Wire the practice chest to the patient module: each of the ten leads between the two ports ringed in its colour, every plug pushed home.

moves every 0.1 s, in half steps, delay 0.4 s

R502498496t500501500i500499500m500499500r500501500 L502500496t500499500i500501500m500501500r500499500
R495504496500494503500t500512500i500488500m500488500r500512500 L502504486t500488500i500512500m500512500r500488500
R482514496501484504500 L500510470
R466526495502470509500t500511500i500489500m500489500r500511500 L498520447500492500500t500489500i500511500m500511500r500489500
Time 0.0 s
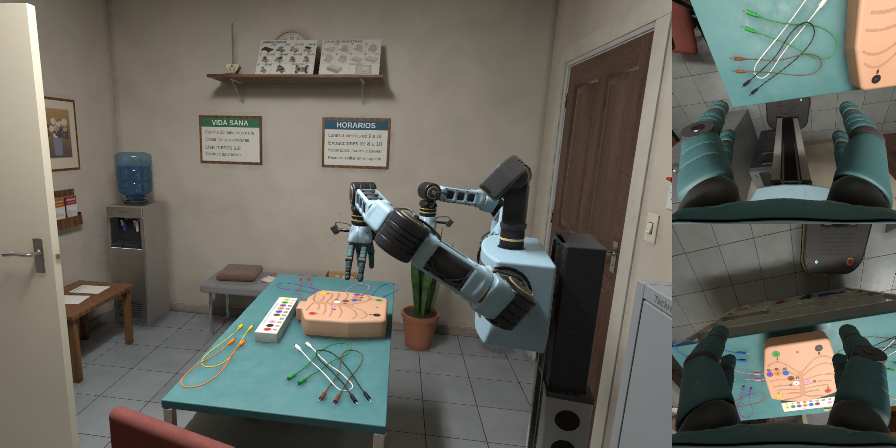C512 R587603634500600500470500405112t519434631i519566631m481566631r481434631e662562643 L522597550500600500530500595112t519566631i519434631m481434631r481566631e541554476

R454534492502456513500t500510499i500490499m500490499r500510499 L495530424500482500500t500489500i500511500m500511500r500489500
R444540492503442518500t500511500i500490500m500490500r500510500 L494540402498462501500t500489500i500511500m500511500r500489500
R440544493506430521500t500511500i500489500m500489500r500511500 L494544385496442501500t500489500i500511500m500511500r500489500
R436544495508422524500t500512500i500489500m500489500r500511500 L496546378494426502500t500489500i500511500m500511500r500489500
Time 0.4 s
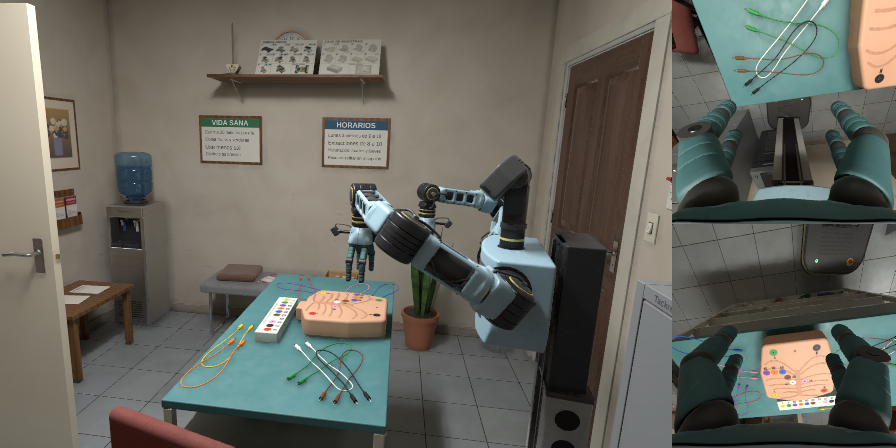C512 R586604634499600500474499404098t519443632i519558632m481558632r481442632e661563644 L523597548500600500530500595099t519557632i519442632m481442632r481558632e540555474

R436544495512420526500t500512500i500489500m500489500r500511500 L498542380494418502500t500489500i500511500m500511500r500489500e529516401
R435544496515418526500t500512500i500489500m500489500r500511500 L500540386495416504500t500489500i500511500m500511500r500489500e533516408
R434544495519420526500t500512500i500489500m500489500r500511500 L500540390495416504500t500488500i500511500m500511500r500489500
R431542494522420526500t500512500i500488500m500488500r500512500 L502540392495416504500t500488500i500512500m500512500r500488500
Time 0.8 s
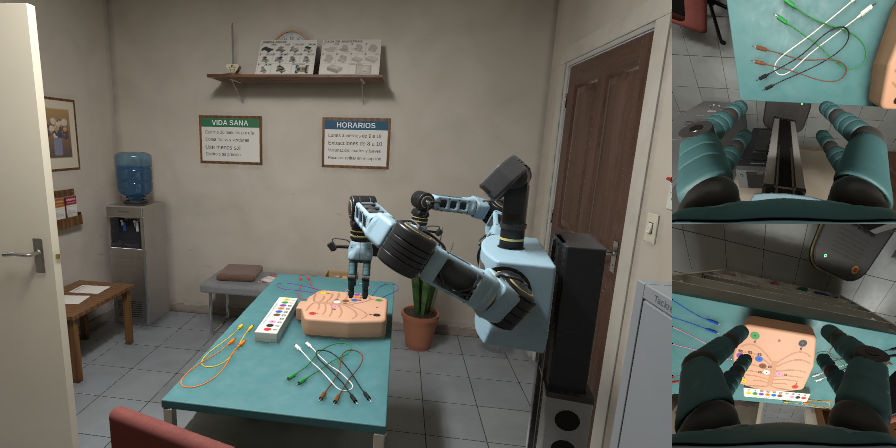C512 R574612634489599499512501401072t519457631i519545631m481545631r481455631e656569649 L521605530499600499505501600072t519543631i519455631m481455631r481545631e541558459

R430542493525420526500t500511500i500488500m500488500r500512500 L504540392494414505500t500488500i500512500m500512500r500488500
R430540493526424528500t500506500i500488500m500488500r500512500 L506540394495418506500t500494499i500512499m500512499r500488499
R430538490528428527500t500504500i500494500m500494500r500506500 L506538398495422506500t500496499i500506499m500506499r500494499
R433536490525436524500i500498499m500498499r500502499 L505536404496432505500t500497499
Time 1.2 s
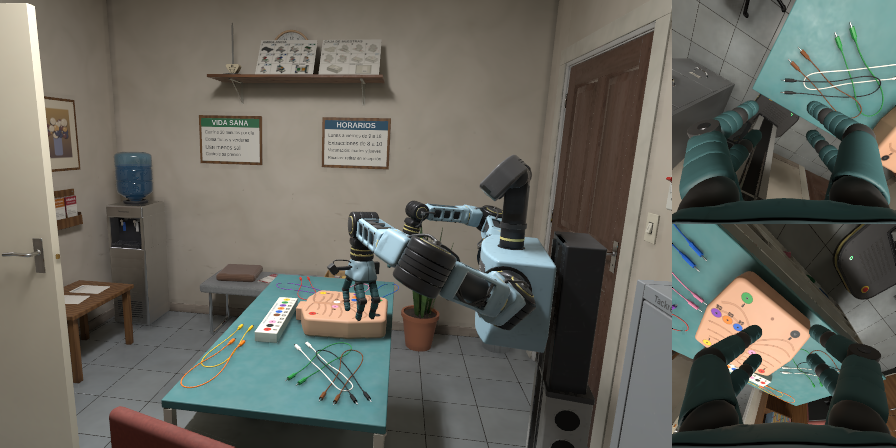C512 R562621633474597498557514419045t519471631i519533632m481533632r481467632e651576652 L521612510498600496455503589046t519530632i519467632m481467632r481533632e546561441

R437534489524444522500t500506498i500492497m500492497r500508497 L504534412496440505500t500492498i500510497m500510497r500490497
R444530489520456517500t500500499i500498500m500498500r500502500 L504530425496452505500t500499500i500502500m500502500r500498500
R456526491518466514500t500499500 L503524440495464504500t500493498i500514496m500514496r500486496
R470516493512478509500 L503514460497478502500t500504501i500497501m500497501r500503501
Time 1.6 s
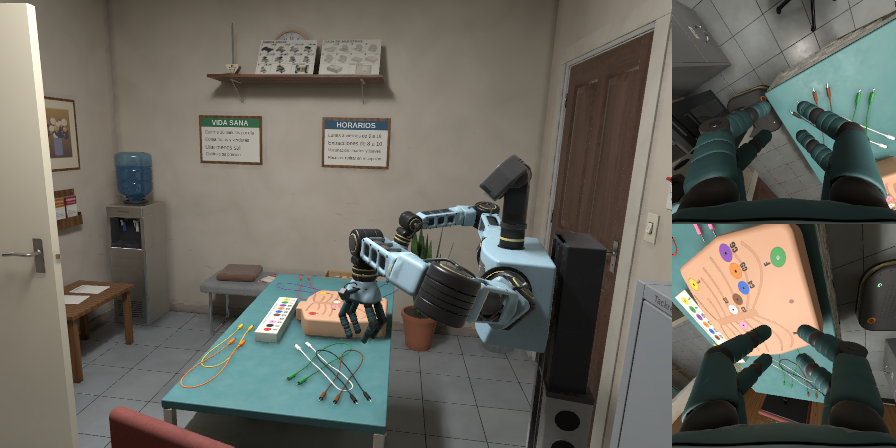C512 R551627632462593498581532451026t519479631i519522632m481522632r481478632e646572652 L521619493497600494421502562027t519521631i519478631m481478631r481522631e554569427

R485508496 L502506479t500503501
hold
R500500500500500503500
Lr500501501
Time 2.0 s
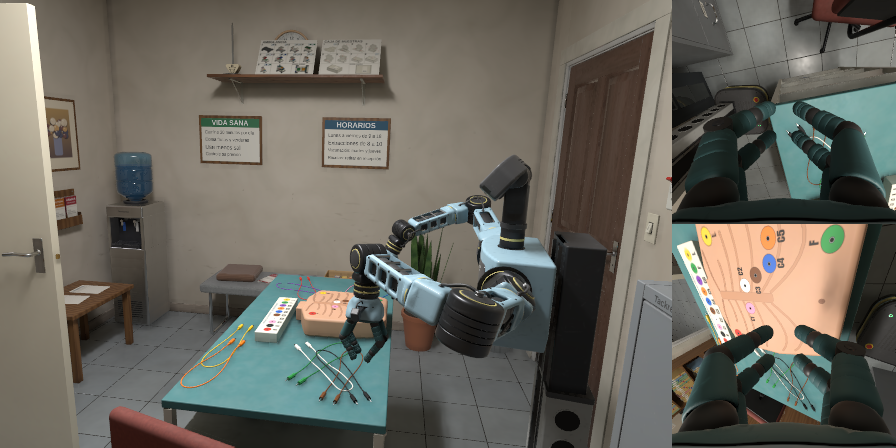C512 R539633630453588498587546484022t519481631i519519631m481519631r481481631e638567651 L522625478497600491405500532013t519515630i519486629m481486629r481514629e561578418

hold
hold
hold
R504498499
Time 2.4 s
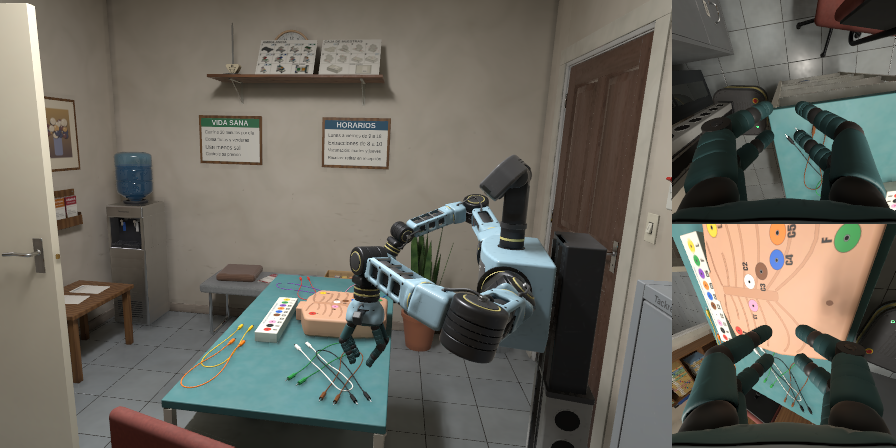C512 R538634630452588497587547487023t519480631i519520631m481520631r481480631e636566651 L522625477497600491404500529022t519519631i519481631m481481631r481519631e563579417

R506496501
L504498499
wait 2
L502500499
hold
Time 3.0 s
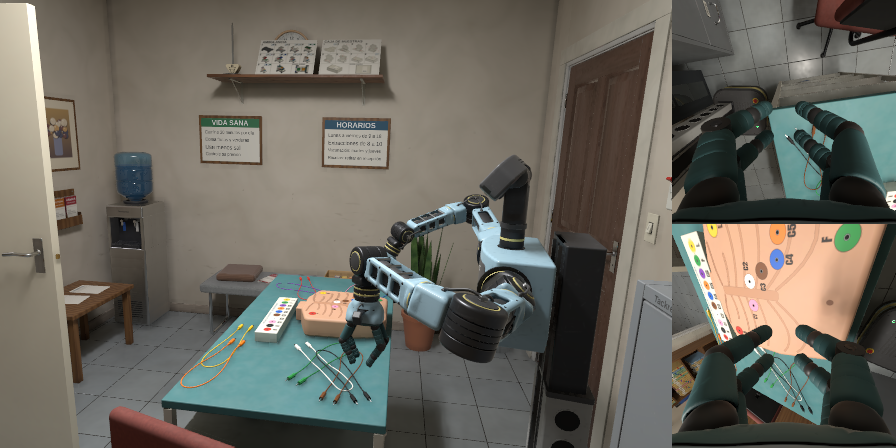C512 R538634630451587497587548487023t519480631i519520631m481520631r481480631e636566651 L522625477497599490404500530023t519519631i519480631m481480631r481520631e563579417

B500499501
B499496506
B498490515
B497483526
B496476537
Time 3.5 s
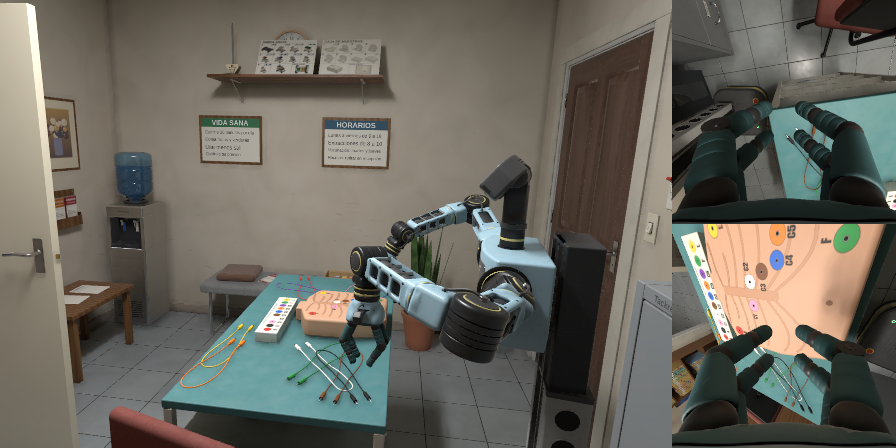C512 R538634630451587497587548487023t519480631i519520631m481520631r481480631e636566651 L522625477497599490404500530023t519519631i519480631m481480631r481520631e563579417

B495470546
B495465554
B494460562
B494455568
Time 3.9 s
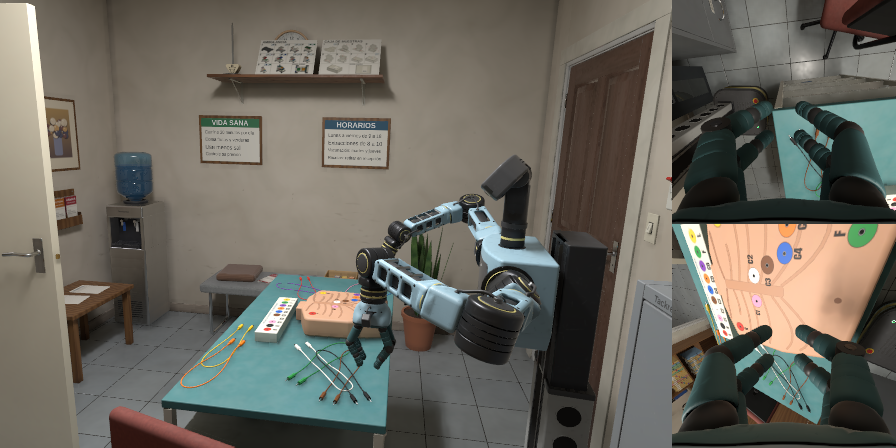C512 R534634629452587495587548492023t519480631i519520631m481520631r481480631e633566655 L527626475498600491403500524023t519519631i519480631m481480631r481520631e569579417

B494452573
B494449577
B493448581
B493447582
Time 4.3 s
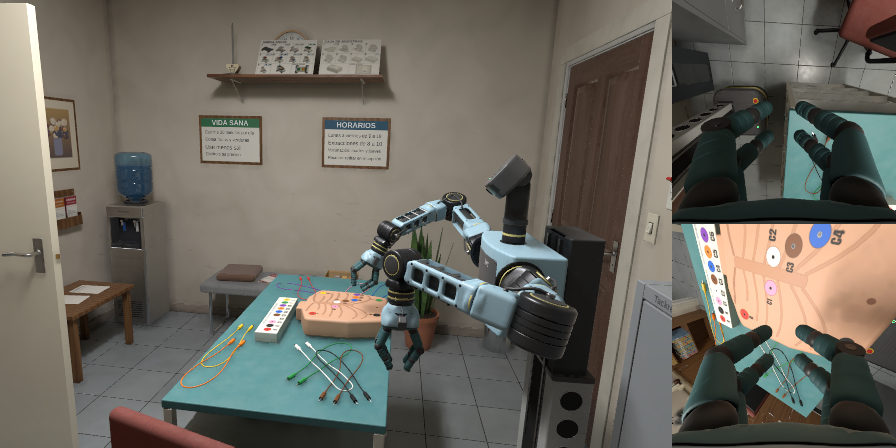C512 R527634626453587488588548504023t519480631i519520631m481520631r481480631e619566666 L541625472499600490401500510023t519519631i519480631m481480631r481520631e593579422

B493447581
B493448579
B494450576
B494453572
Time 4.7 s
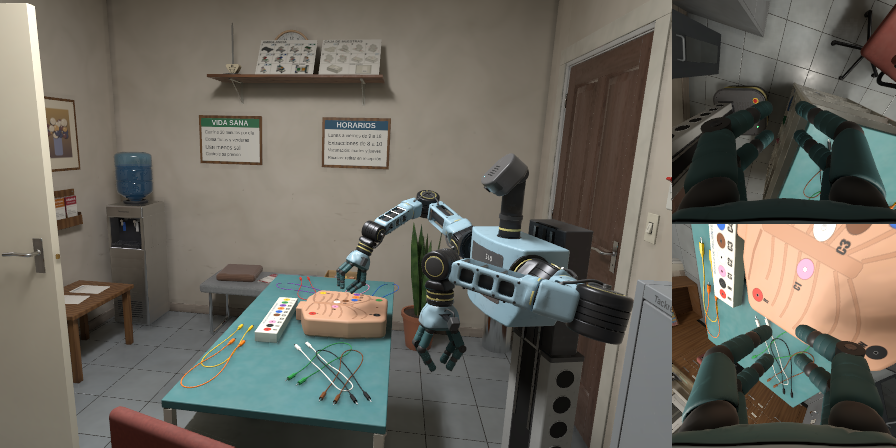C512 R513634618458587476584548527023t519480631i519520631m481520631r481480631e595566679 L567625473502600490401500484023t519519631i519480631m481480631r481520631e626579436

B494457566
B494462559
B495467551
B496472543
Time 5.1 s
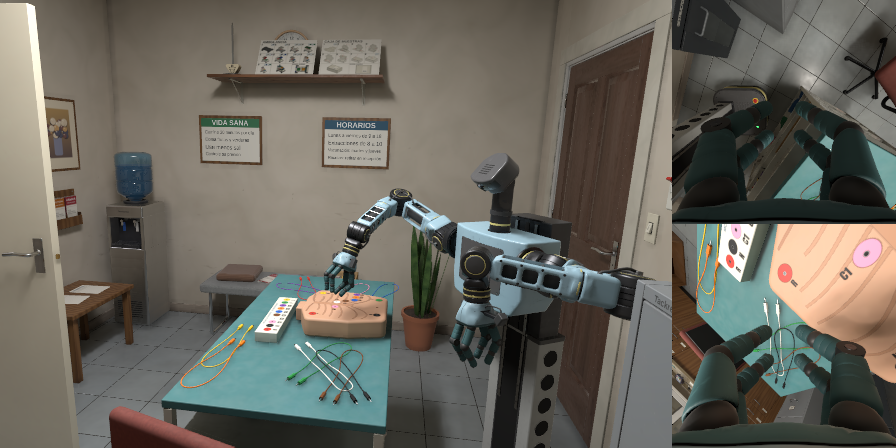C512 R503634608464587467575548545023t519480631i519520631m481520631r481480631e569566687 L589625480504599491408500462023t519519631i519480631m481480631r481519631e655579457

B497479533
B497485523
B498492512
hold
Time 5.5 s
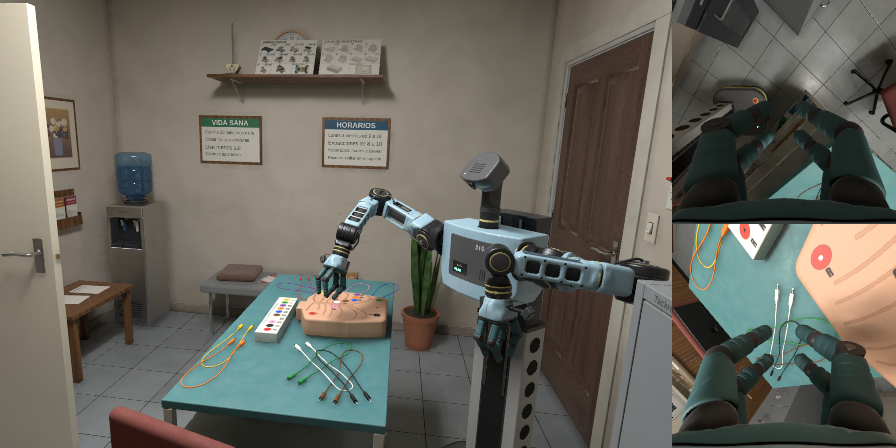C512 R498634600470587461567548557023t519480631i519520631m481520631r481480631e548566688 L603625488505599491415500447023t519519631i519480631m481480631r481519631e674579478

hold
hold
hold
hold
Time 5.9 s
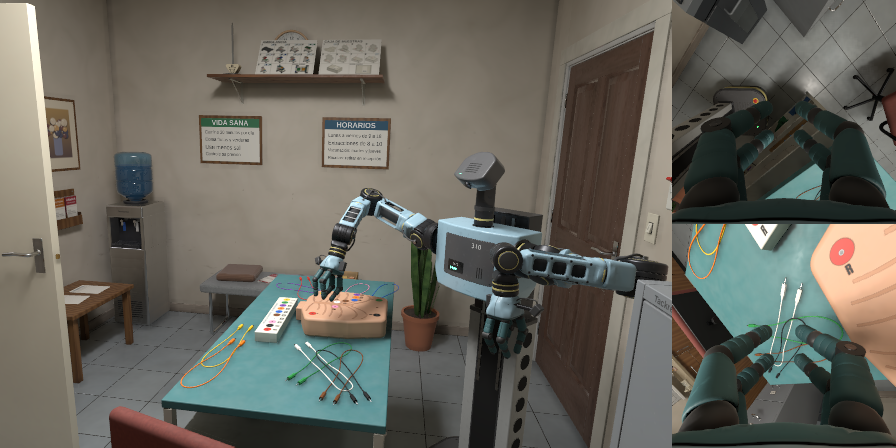C512 R496634597473587460563548561023t519480631i519520631m481520631r481480631e539566687 L608625491506599492419500442023t519519631i519480631m481480631r481519631e681579487

hold
R501482502
R503466500
R503460500
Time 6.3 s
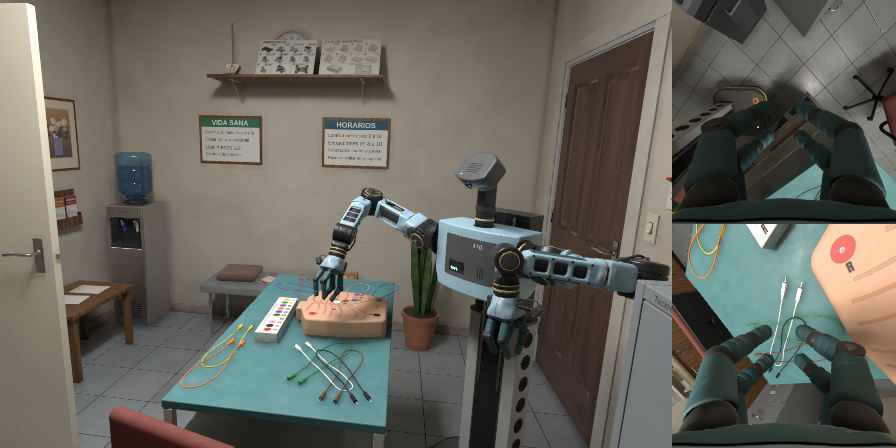C512 R496634596473587460563548561023t519480631i519520631m481520631r481480631e539566687 L608626490506600492419500442023t519519631i519480631m481480631r481519631e681579487

R503464500
R501476502
hold
hold
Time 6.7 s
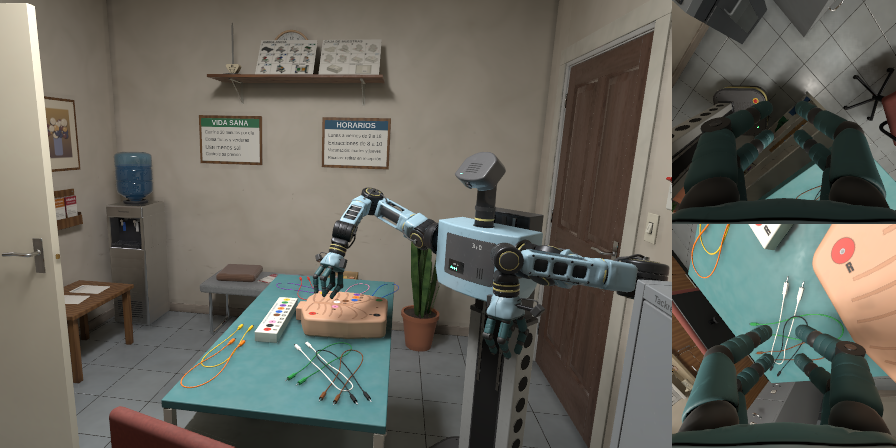C512 R496630596473587460563548561023t519480631i519520631m481520631r481480631e539566688 L608625490506599492419500442023t519519631i519480631m481480631r481519631e681579487

hold
hold
R502496499494504495500
R501488492476516485500e504514512
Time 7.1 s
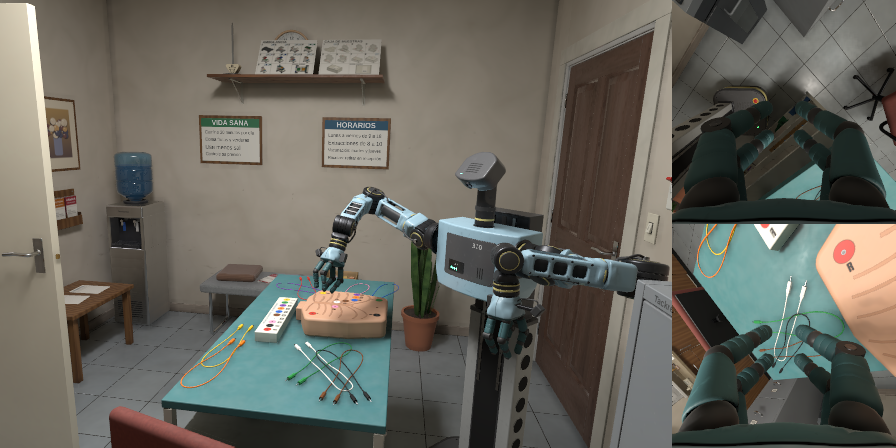C512 R496626596473587460563548561023t519480631i519520631m481520631r481480631e540565688 L608625490506599492419500442023t519519631i519480631m481480631r481519631e681579487

R497474482453532470500e509530526
R488452471426550451500e513550538
R474424462397566429500e515572544
R449394461372580408500e515596544
R420370473351588387500e511620534 Le498498501
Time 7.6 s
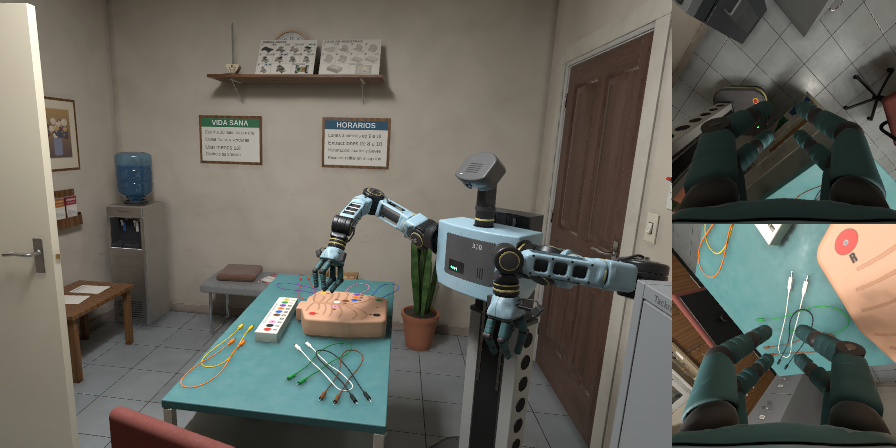C512 R496625595475585454569549553023t519480631i519520631m481520631r481480631e540566689 L608626490506599492419500442023t519519631i519480631m481480631r481519631e681579487

R386362495335590366500
R360382520327586345500
R344432529325578329500
R348500514331564317500
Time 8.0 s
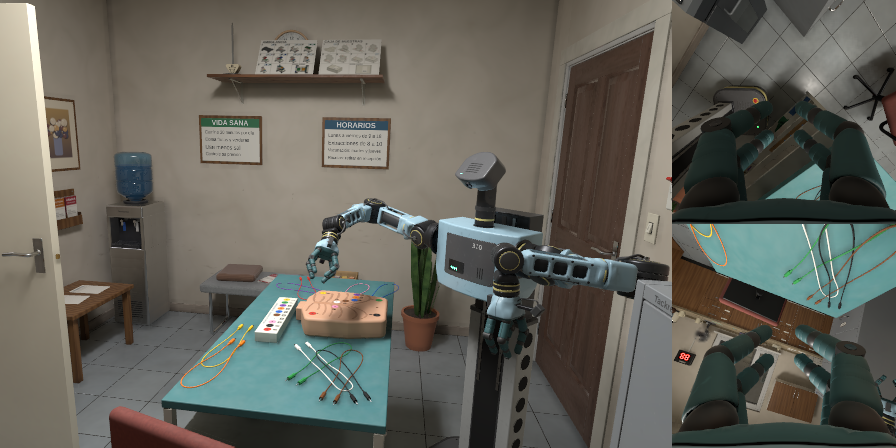C512 R490610588480552417597524491023t519480631i519520631m481520631r481480631e543577697 L608625491506600492419500442023t519519631i519480631m481480631r481519631e681579487

R377568472345548312500e462634396
R425616413366532310500e457612372
R487640355392516318500e458586359
R548634317420502333500e461554357
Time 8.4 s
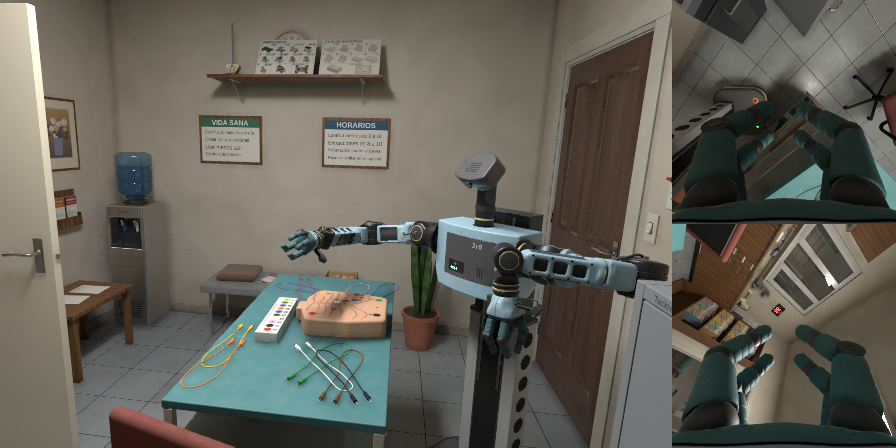C512 R468591590454494411563427473023t519480631i519520631m481520631r481480631e543602697 L608625491506599492419500442023t519519631i519480631m481480631r481519631e681579487

R595612309447494355500e468528367
R618584327468488380500e474508385
R614556362483486408500e481498407
R591534407493488438500e487494435
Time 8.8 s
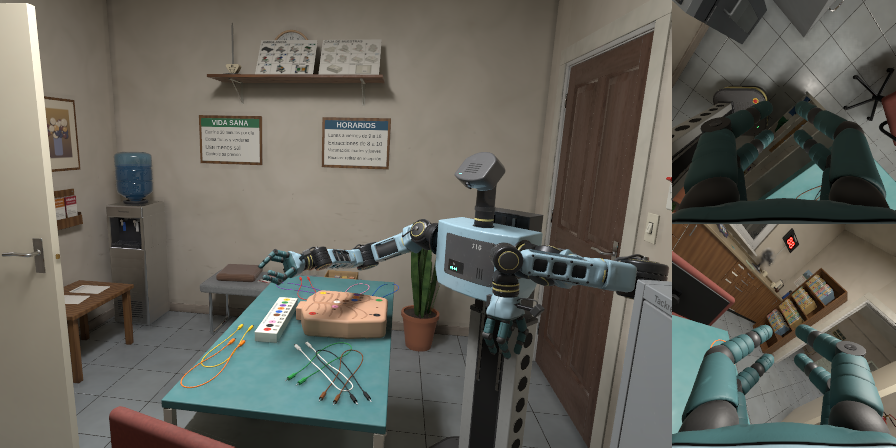C512 R451610575425504434450431552023t519480631i519520631m481520631r481480631e536622677 L608625491506599492419500442023t519519631i519480631m481480631r481519631e681579487

R556516451498492467500e493494463
hold
R508500497
hold
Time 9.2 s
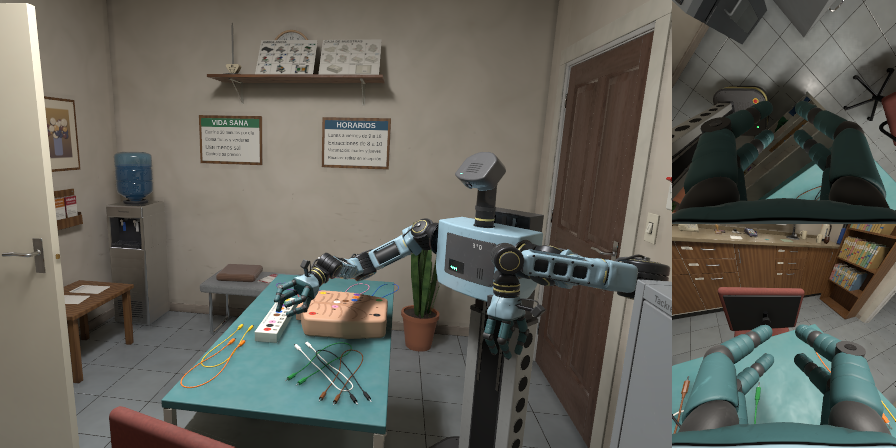C512 R470626545445537426418492557023t519480631i519520631m481520631r481480631e531626656 L608626490506599492419500442023t519519631i519480631m481480631r481519631e681579487

hold
hold
R507510512502500499500
R512526523503500498500
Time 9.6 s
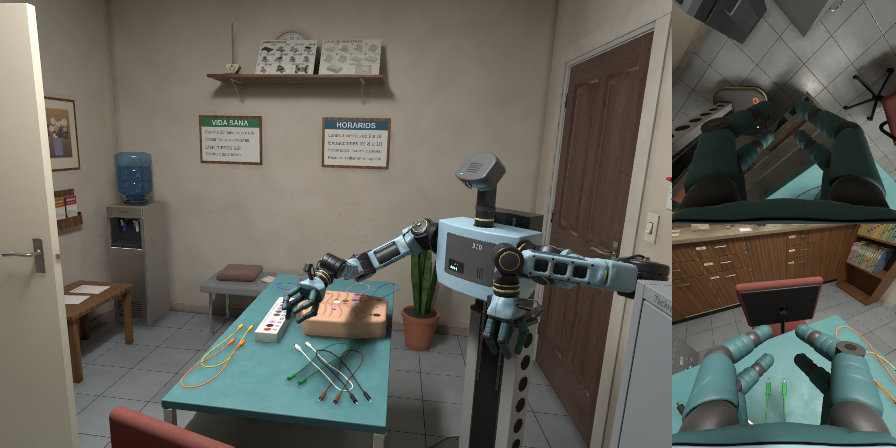C512 R475627541450542424416500555023t519480631i519520631m481520631r481480631e530625651 L608625490506599492419500442023t519519631i519480631m481480631r481519631e681579487

R515556526506500495500
R512582519508500494500
R506606511511500492500
R504614505511500492500
R502606499510500493500e512518489
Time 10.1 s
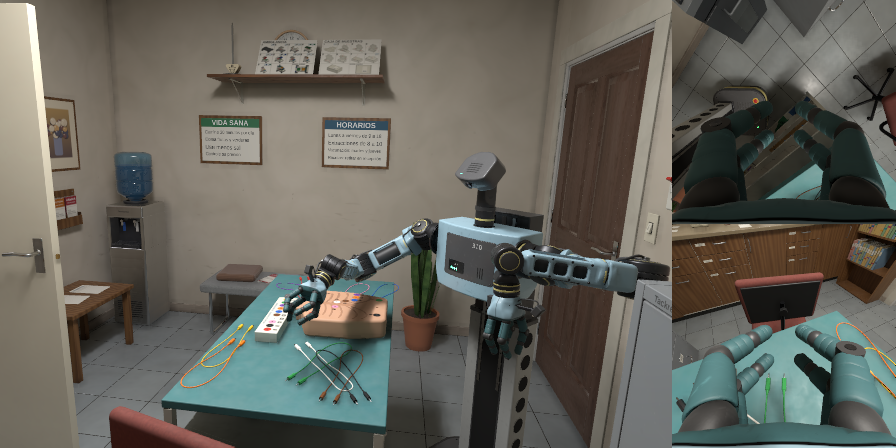C512 R476630543451543425416500555023t519480631i519520631m481520631r481480631e531626653 L608626490506600492419500442023t519519631i519480631m481480631r481519631e681579487

R499588496509500496500
R496566495
R496548495
R499526496
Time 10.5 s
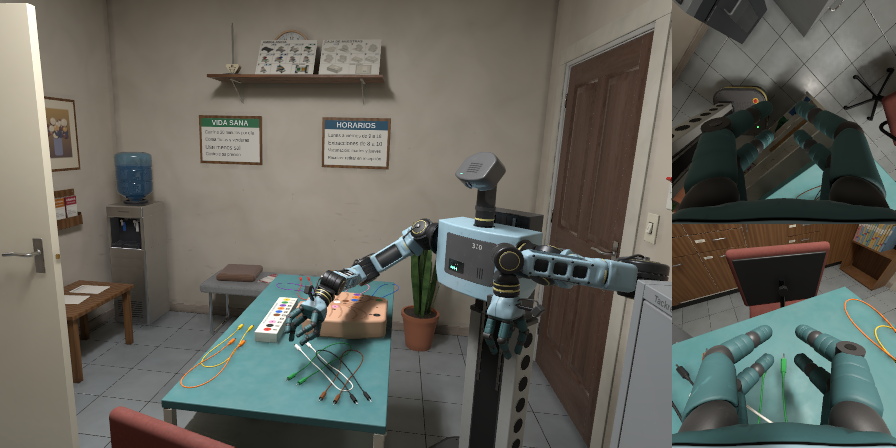C512 R477646545453550427416500555023t519480631i519520631m481520631r481480631e534630654 L608625490506600492419500442023t519519631i519480631m481480631r481519631e681579487

R500510500
hold
R501498502
hold
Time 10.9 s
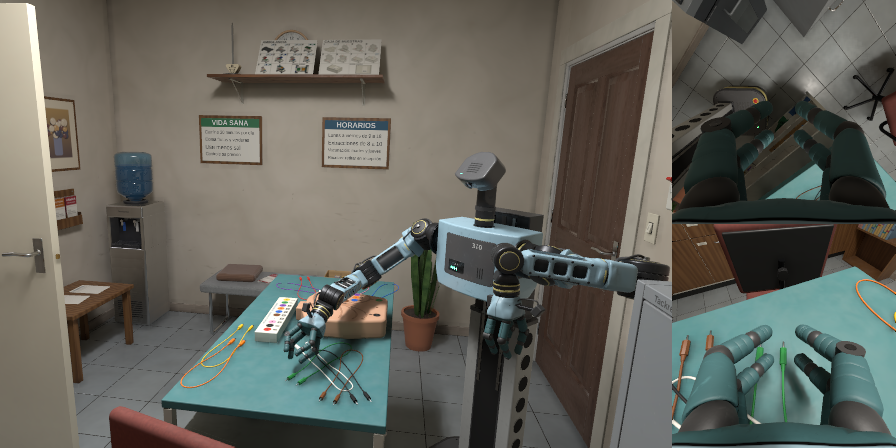C512 R476660544454553429416500555023t519480631i519520631m481520631r481480631e535632652 L608625490506599492419500442023t519519631i519480631m481480631r481519631e681579487

R500500500
R500512497494500502500
R500524493489502506500
R500532493484502509500
R499532496486504511500
R500526497489502508500
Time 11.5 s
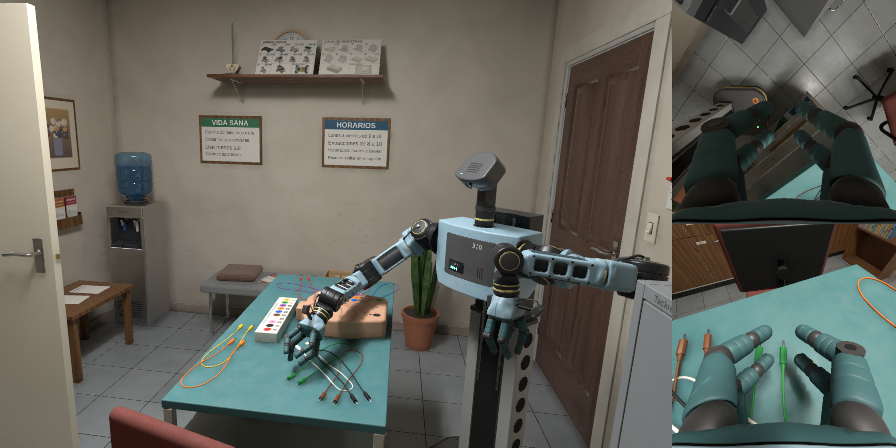C512 R476662543454554429416500555023t519480631i519520631m481520631r481480631e536633651 L608625490506600492419500442023t519519631i519480631m481480631r481519631e681579487

R500520500492502506500
R501512502
hold
hold
